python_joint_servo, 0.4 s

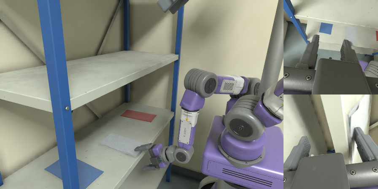R joints -60 88 -12 108 -118 60 89, 424 113 588, 88 -6 -46, 46 -3 89, 90. L joints -18 -35 -7 85 -24 83 -8, 250 361 1230, 74 -3 -67, -4 -100 0, 45. Torso joints 37. Camera 96 833 1179, 40 -86 -32, -90 -43 2
right.servo_j([-1.048, 1.535, -0.210, 1.883, -2.066, 1.052, 1.561])
right.gripper.move(0.090)
left.servo_j([-0.314, -0.613, -0.120, 1.480, -0.414, 1.447, -0.133])
left.gripper.move(0.045)
torso.move(0.037)

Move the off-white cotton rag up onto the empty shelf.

right.servo_j([-1.078, 1.539, -0.187, 1.934, -2.067, 1.093, 1.601])
right.gripper.move(0.072)
left.servo_j([-0.314, -0.612, -0.121, 1.479, -0.414, 1.447, -0.133])
